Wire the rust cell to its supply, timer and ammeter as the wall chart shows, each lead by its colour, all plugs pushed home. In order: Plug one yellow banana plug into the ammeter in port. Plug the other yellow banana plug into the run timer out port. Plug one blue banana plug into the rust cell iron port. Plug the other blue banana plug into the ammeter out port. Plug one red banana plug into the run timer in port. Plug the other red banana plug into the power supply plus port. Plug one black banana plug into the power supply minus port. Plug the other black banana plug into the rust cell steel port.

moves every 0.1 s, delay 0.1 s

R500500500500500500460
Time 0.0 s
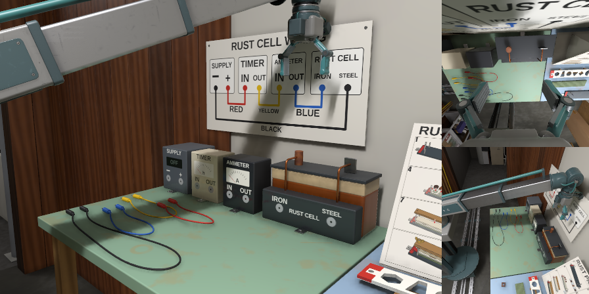C509 R550492473500600500572500431096e530444460

R495502502500499500460
R487506506501498500460
R475512511501496499500
R463517516502494499460
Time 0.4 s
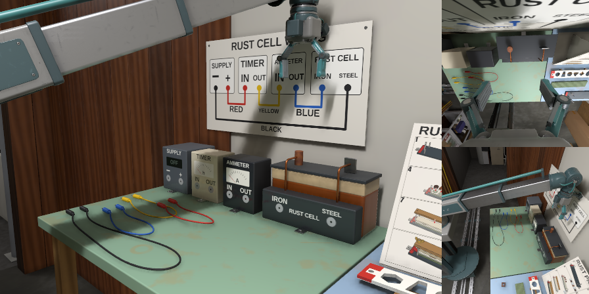C509 R548493474500600500573500432084e529444461

R453522520502492498460
R446525523503491498460
R441526525504490498500
R439527526504489499500
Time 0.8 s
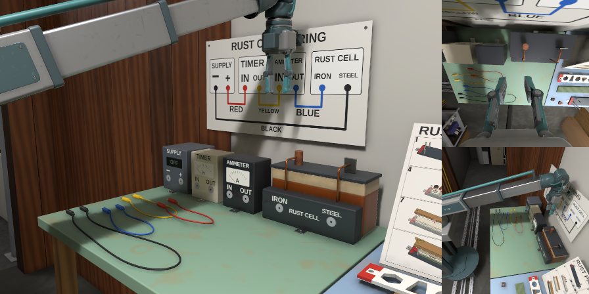C509 R534500480502600503579500438028e516450464

R438528526504489499500
R438529527504489500500
R438530527504489500500
R439530526504489501500
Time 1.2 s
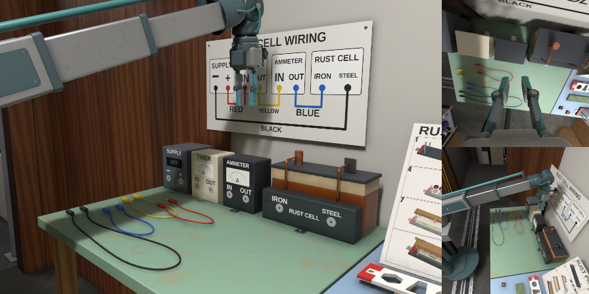C509 R514509489502600507586502448024e497459468

R439530526504489501500
R440531526504490502500
R440533525504490502500
R440535525504490502500
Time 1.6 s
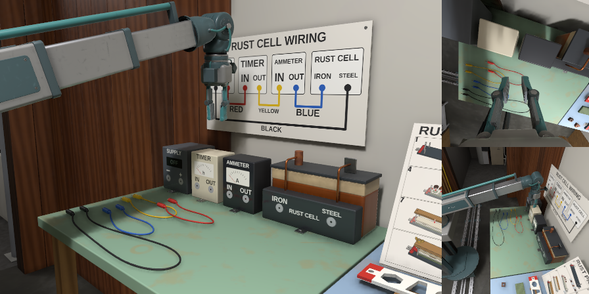C509 R495519497500599512591505459024e480468473

R441536525504489503500
R442537525504489503500
R443538524503489503500
R443539524503489504500
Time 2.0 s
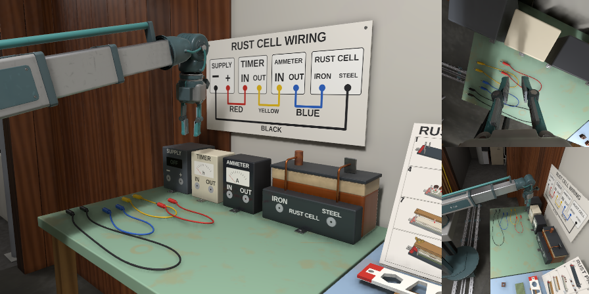C509 R476530505496599516595508470024e465478477

R444541523503489504500
R445543523503489504500
R446544522502489504500
R447546522502489505500
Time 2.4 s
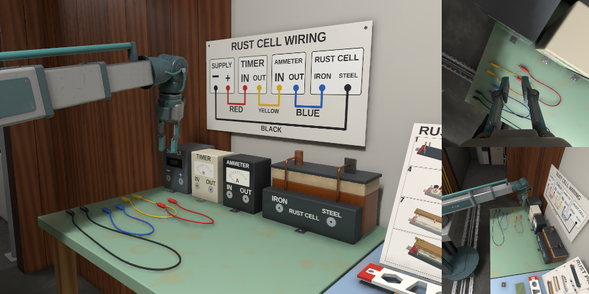C509 R459544513490598518598513482024e452490482

R451545520501490505500
R455544519501490505500
R462538515501492504500
R470531512501493503500
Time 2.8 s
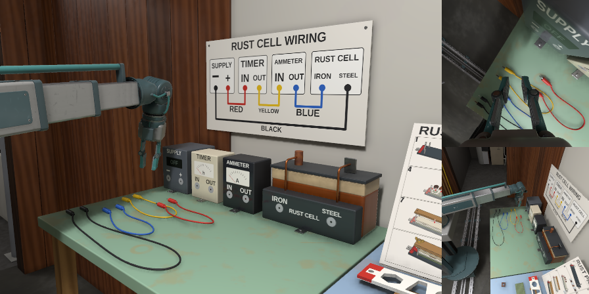C509 R443558520484597517598518493024e441503487

R479521508
hold
R495505502500499501500
hold
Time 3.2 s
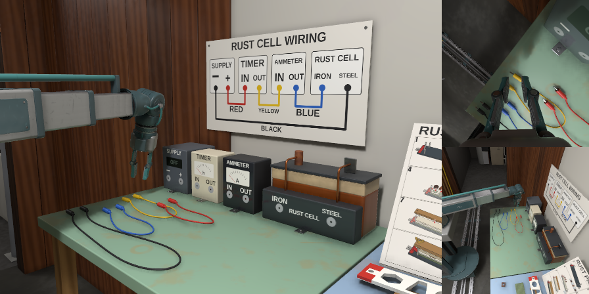C509 R437565522481597517598520498024e436510490

hold
hold
R500503499501493499500
R500506498503485498500
R499509497504479497500
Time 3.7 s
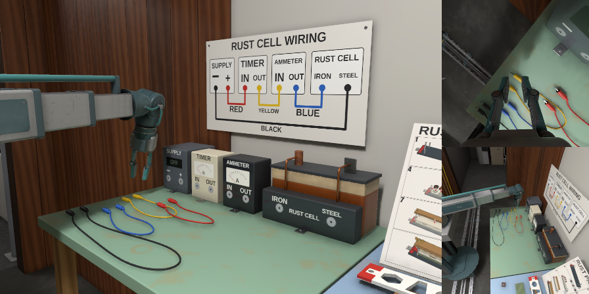C509 R437565522480597517598520500024e436510491

R499510496504477496500
R499510496505477496500
R500511496505476496500
R500511496505476496500
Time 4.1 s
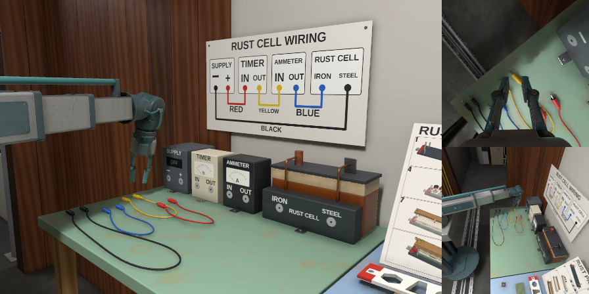C509 R436568521480597516596516524024e436513490

R500510496505476496500
R500510496504476496500
R499510496504476496500
R499510496504476496500
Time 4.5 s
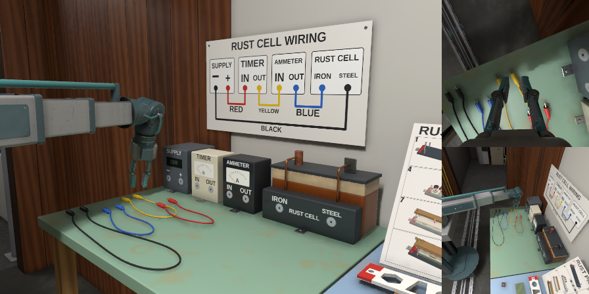C509 R436571520480597516587510549024e436516489

R499511496505477496500
R500511496505477497500
R500511497505478497500
R500514498503484498500
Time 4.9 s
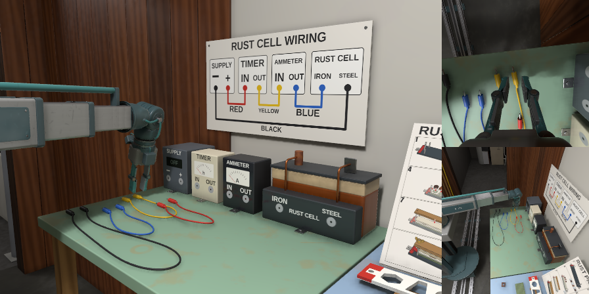C509 R436575519480597516571504570024e436519488

R500516499
R500513499501496499500
hold
hold
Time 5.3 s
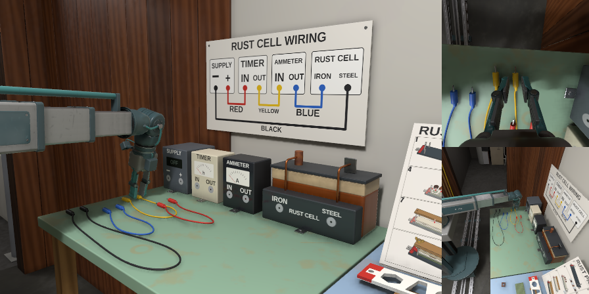C509 R436579518479597516561500579024e436522487

R500501500
hold
hold
R500500500500500500476
hold
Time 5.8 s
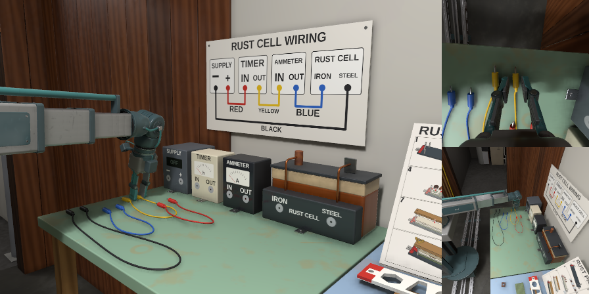C509 R436580518480597516560500580024e436523487

hold
hold
hold
hold
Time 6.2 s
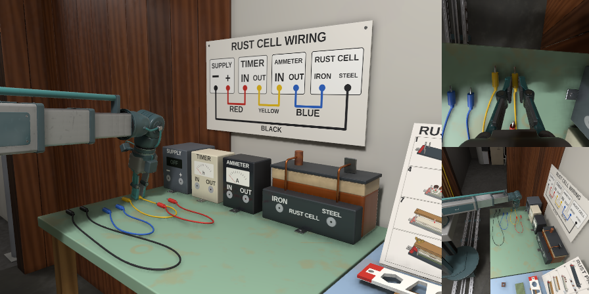C509 R436580518480597516560500580011e436523487

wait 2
R503492499500503500500
R506483497500507500500
R511475495500514500500
R514472493500519501500
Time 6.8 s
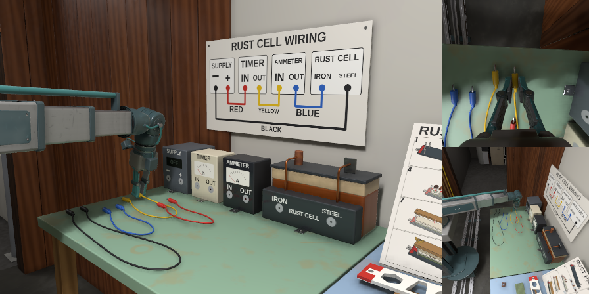C509 R437577518480597517564500577011e436521487

R518472491500523501500
R521475488500524501500
R525479486500525500500
R528482485500525500500
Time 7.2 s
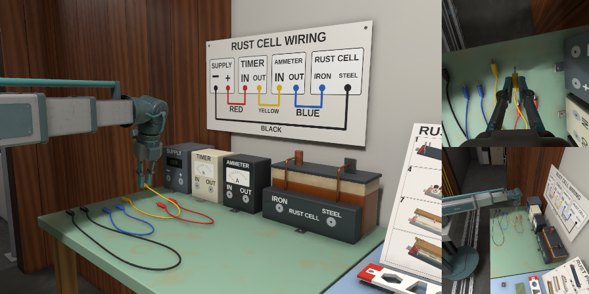C509 R443568515484596521580500559011e439514482

R529487484500525500500
R530490483501525500500
R531493482501525500500
R531496481501525500500
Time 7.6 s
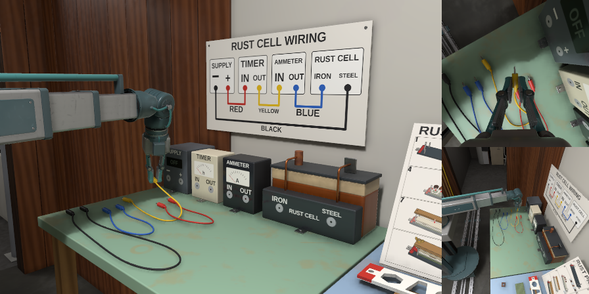C509 R452564509490596525594500535011e443510475

R532498481500525500500
R532500481500525500500
R532502481500525499500
R532503481500525499500
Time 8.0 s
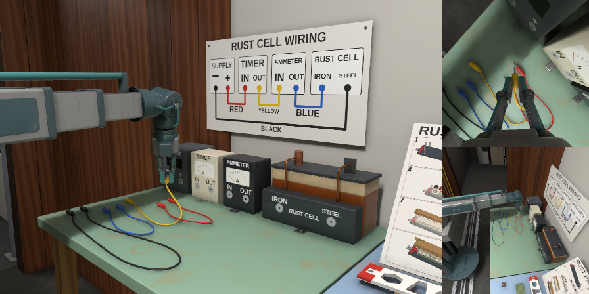C509 R462563503497596527600501508011e448509469

R531504481500525499500
R532504481500525500500
R531504481500525500500
R532504481500525500500
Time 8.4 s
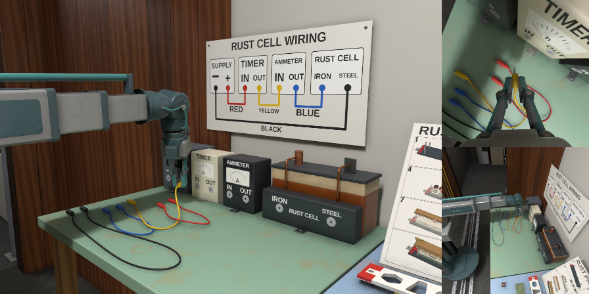C509 R472565497505596527598500481011e452510463

R532505482500525500500
R532505482500525499500
R533506483500525499500
R533507485500524499500
